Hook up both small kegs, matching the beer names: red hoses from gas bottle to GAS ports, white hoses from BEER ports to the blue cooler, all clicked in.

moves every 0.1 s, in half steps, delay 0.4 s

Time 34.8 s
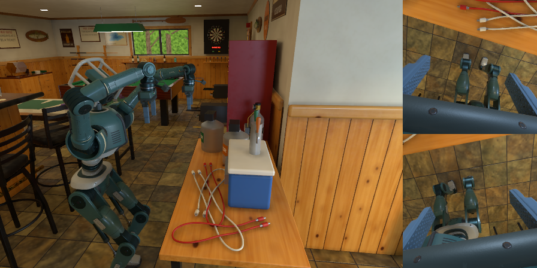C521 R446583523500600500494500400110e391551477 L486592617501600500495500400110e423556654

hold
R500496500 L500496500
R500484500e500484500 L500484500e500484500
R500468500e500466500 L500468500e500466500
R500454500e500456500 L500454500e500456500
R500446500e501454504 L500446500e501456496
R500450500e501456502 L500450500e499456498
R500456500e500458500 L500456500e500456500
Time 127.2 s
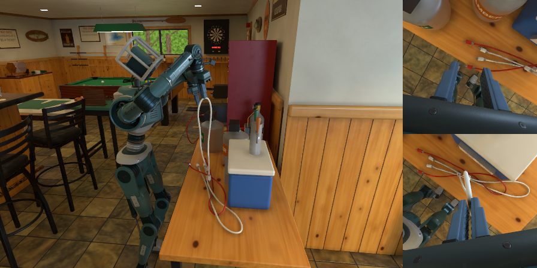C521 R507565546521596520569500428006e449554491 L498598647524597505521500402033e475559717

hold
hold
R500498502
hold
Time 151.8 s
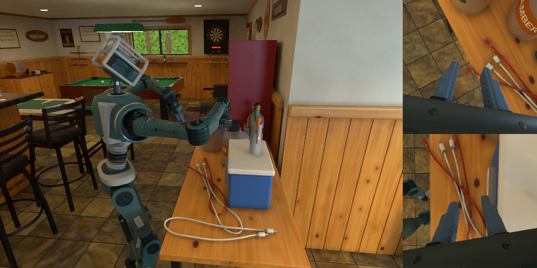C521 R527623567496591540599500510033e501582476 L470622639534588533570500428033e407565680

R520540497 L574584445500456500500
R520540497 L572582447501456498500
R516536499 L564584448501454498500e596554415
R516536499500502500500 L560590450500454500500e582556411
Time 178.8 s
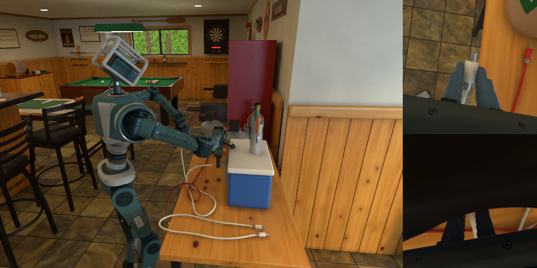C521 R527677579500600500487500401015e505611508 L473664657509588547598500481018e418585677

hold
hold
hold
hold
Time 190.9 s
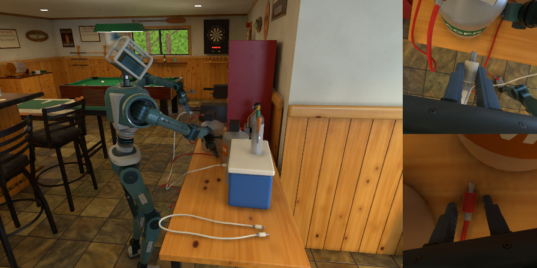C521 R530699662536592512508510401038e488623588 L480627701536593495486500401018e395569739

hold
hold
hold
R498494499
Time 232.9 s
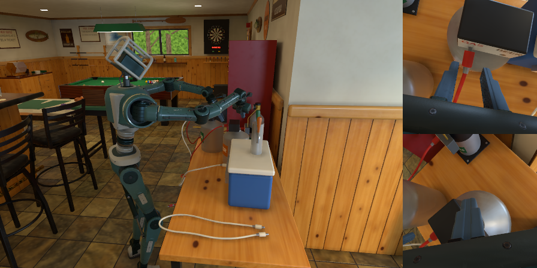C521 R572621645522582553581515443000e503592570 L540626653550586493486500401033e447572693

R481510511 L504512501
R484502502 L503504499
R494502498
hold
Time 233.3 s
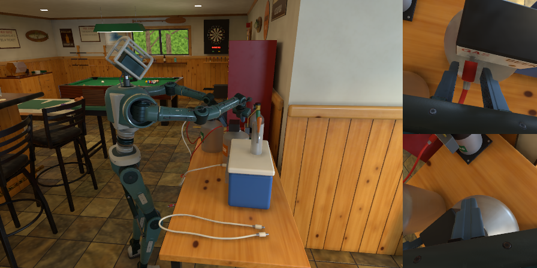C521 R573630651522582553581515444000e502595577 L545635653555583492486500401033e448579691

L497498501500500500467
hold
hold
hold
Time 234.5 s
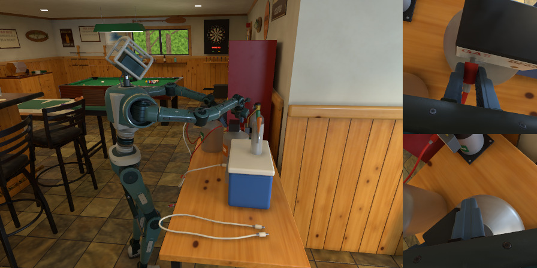C521 R571631652523581553581515443000e502597575 L546637653556583492486500401018e449580690

hold
hold
hold
hold
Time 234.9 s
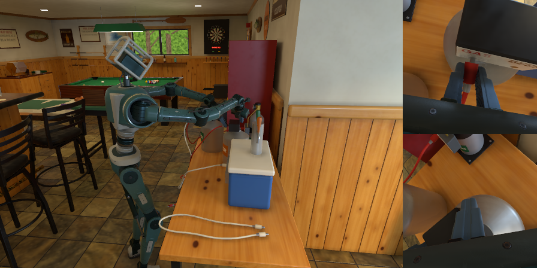C521 R571631652523581554581515443000e502597575 L546637653556583492486500401018e449580690

hold
L499496502502500511500
L496494502505500522500
L497494501504498519500
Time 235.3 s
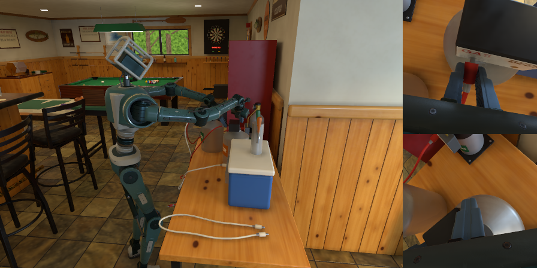C521 R571631652523581554581515443000e502597575 L546637653556583492486500401018e449580690

L497496501
hold
hold
L497498501500500500500
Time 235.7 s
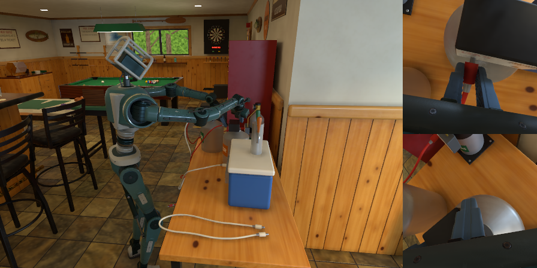C521 R571631652523581554581515443000e502597575 L546636653549587493485500401018e450581686

hold
L498498499499500504500
L503498499
R488502500 L508500498
R483502501 L518502498501500498500
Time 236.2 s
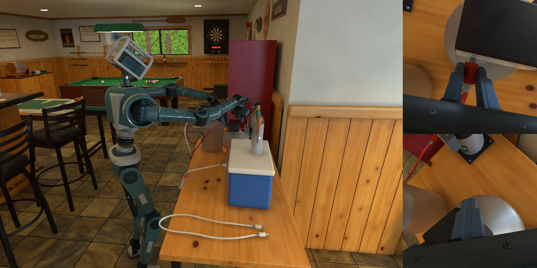C521 R571631652523581554581515443000e502597575 L545636653546589493486500401018e450581684

R475502502 L528502497
R470502502 L529504495501498496500
hold
R477504502 L512500500
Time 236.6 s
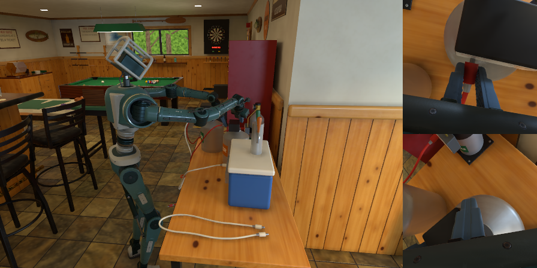C521 R571631652524581553581514443000e502597575 L546636653544590493486499401018e451582682

R493502500 L497496501499500494500
R498502499 L490494501
R499502497 L490494501501500498500
R498496499
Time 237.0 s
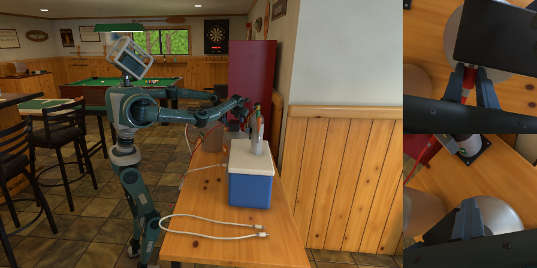C521 R571631652526581553580513442000e502598573 L548636653542591494486499401018e452583676

L496494499
hold
hold
hold
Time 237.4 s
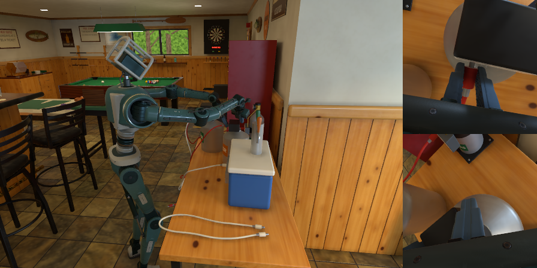C521 R572632652522582553581515443000e502597575 L547637653543590494486500401018e452583680

R503500499
hold
hold
hold
L502494501501500506500
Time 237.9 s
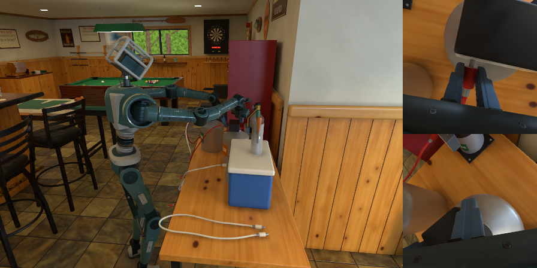C521 R571631652522582553581515443000e502596576 L546637653543590494486500401018e451582680

L500494500502502511500
L503496499502502508500
L508496498501500503500
L513498499
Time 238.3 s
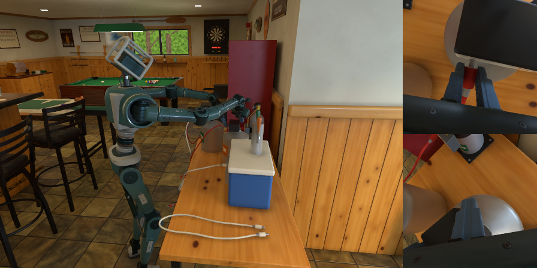C521 R572631652522582553581515443000e501596576 L546637653543590494486500401018e451582680

L514498497
hold
hold
hold
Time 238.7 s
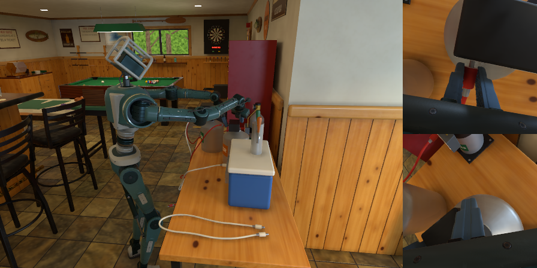C521 R572631652522582553581515443000e501596576 L546636653537593494485500401018e453584672

L503498499
L500498500500500500510
hold
L498498499
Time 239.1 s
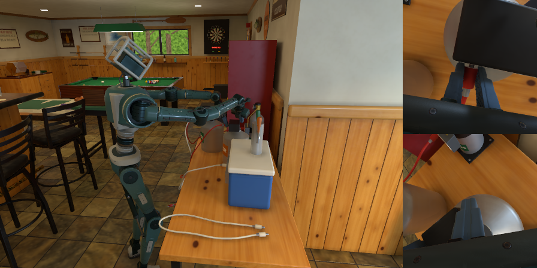C521 R572631652522582553581515443000e501596576 L547636653537593494485500401018e453585667

hold
L499500502
L492502502499500494500
L482502502499498490500e488476588
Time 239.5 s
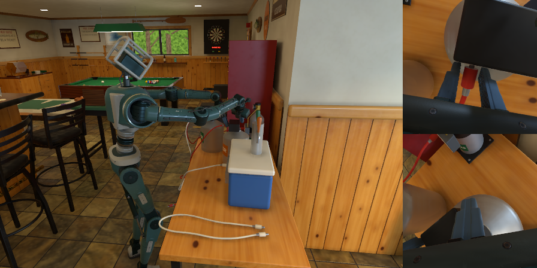C521 R572631652522582553581515443000e502596576 L547636653537593494485500401028e453584669

L474504507498498489500e481470588
L472504503496500488500e481474573
L472504503496500488500e479480565
L472502503499500487500e481486555
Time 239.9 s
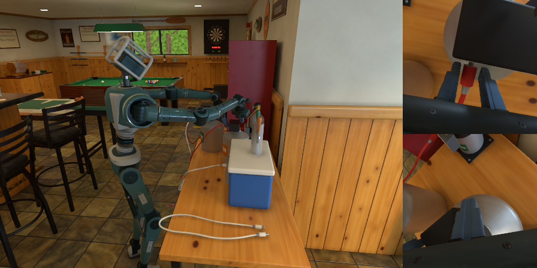C521 R572631652522582553581515443000e501596576 L547636653538592494485500401028e453583673

L479502503498500492500e486490536
Le492496516
L500500500500500500500
L501500498500500500487
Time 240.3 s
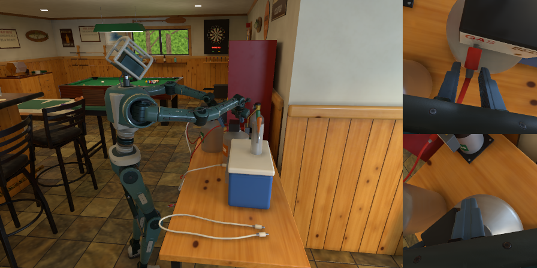C521 R572631652522582553581515443000e501596576 L540637654548588493486500401028e449578690

L500500500
hold
hold
hold
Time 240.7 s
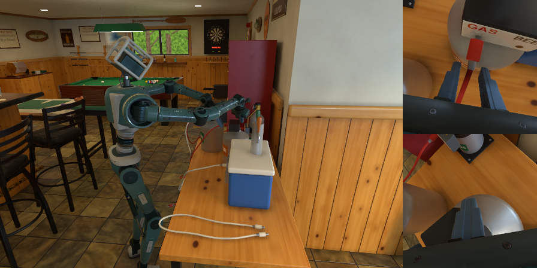C521 R572631652522582553581515443000e501596576 L538637654550586493486500401027e447577695

L503500499
L506500499
L509498497
L511498498
hold
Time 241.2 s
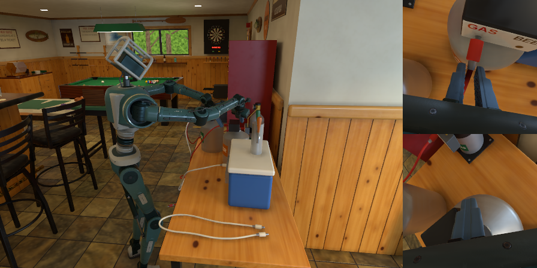C521 R572631652522582553581515443000e501596576 L538637654550586493486500401015e447577695

hold
hold
L506500502501500498485
hold
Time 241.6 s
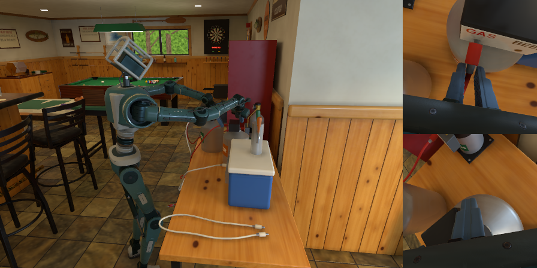C521 R572631652522582553581515443000e501596576 L540637654550586493487500401015e447577693

hold
L507498500
L507496500501500503500
L504492501502500511500
L504490501502500516500
L504492501501500510500
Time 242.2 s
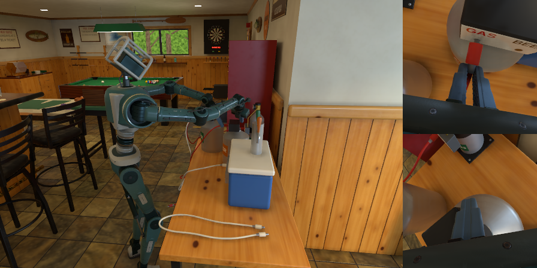C521 R572631652522582553581515443000e501596576 L540637654550587493486500401010e447578693

L504494501501500503500
R500500500
hold
R498500499 L506496499
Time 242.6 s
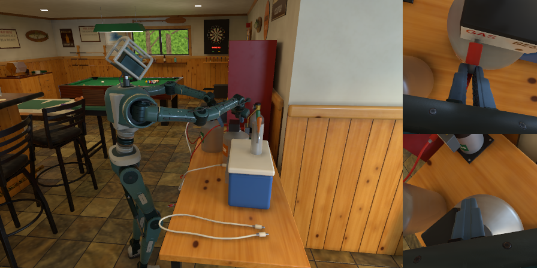C521 R572631652522582553581515443000e502596576 L539636654542590494486500401010e449578689

R493502500 L511500498499498497500
R487502501 L518502498499498494500
R479502503 L528500497
R473502504 L535500497500500493500
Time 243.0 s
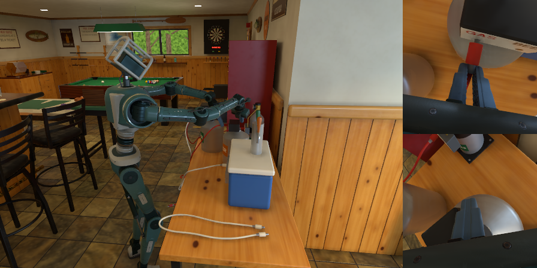C521 R572631652522582553581515443000e502596576 L539636654540591494486500401010e449578688

L535496497
R472504506
hold
R475504505 L531494496
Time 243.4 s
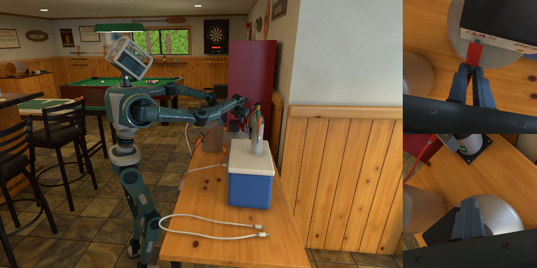C521 R571631652525581553580513442000e502598574 L540637654539592494486500401010e450579686

R489504502 L518494498
R499504502 L508492498498500489500
R502504501 L506492499
hold
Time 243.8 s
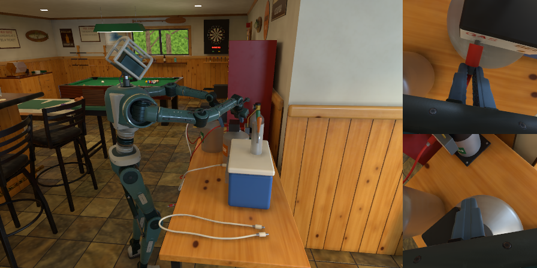C521 R571631652527581553580512441000e502598573 L540637654538592495486500401010e450580685

hold
hold
R498500499 L506492499499500497500
R496500499 L503488499
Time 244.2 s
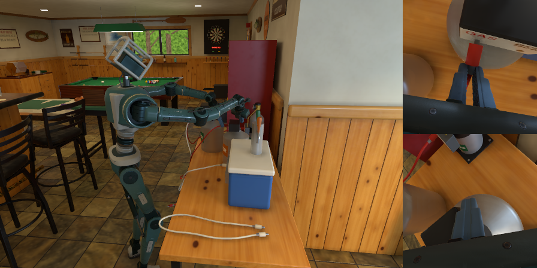C521 R572631652523582553581514443000e501597576 L540637654541591494486500401010e449579687

R490500501 L511484498499500494500
R483500501 L518482498499500490500
R482500502 L520482499
hold
hold
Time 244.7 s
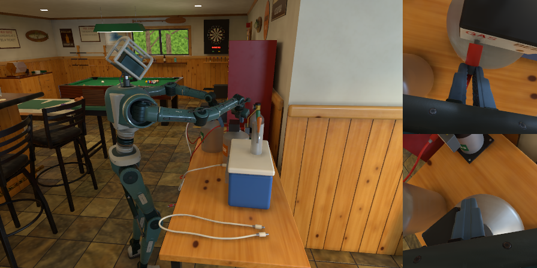C521 R571631652522582553581515443000e502597576 L540637654540591494486499401010e449579688

hold
hold
R475502502 L527478496498498484500
R469502504 L534470496498498482500
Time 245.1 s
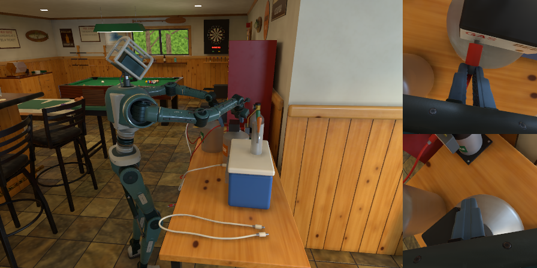C521 R571631652524581553580514442000e502598574 L540636654540591494485500401010e449579687

R469502504 L528474497498500484500
hold
hold
hold
R473502504 L521480497499498487500
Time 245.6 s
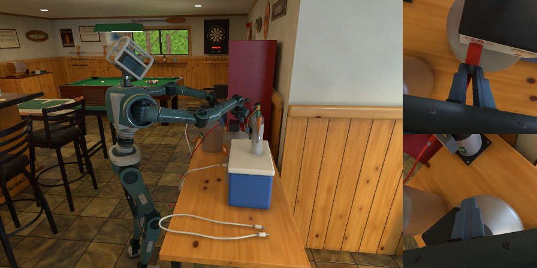C521 R571631652526581553580513442000e502598573 L541636654542591494486500401010e450579687

R482502502 L516486498498498492500
R492502502 L508492498501500496500
R500500500 L503496499500500500500
L501498498
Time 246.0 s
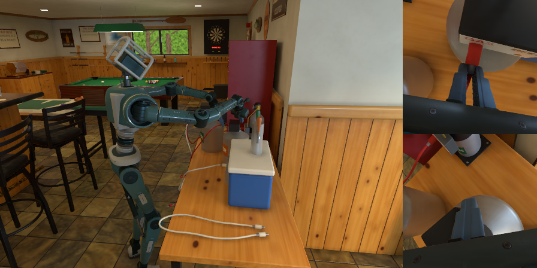C521 R572631652526581553580513441000e502598573 L541636654541591493486499401010e450579687

R501500498
hold
R500500500
hold
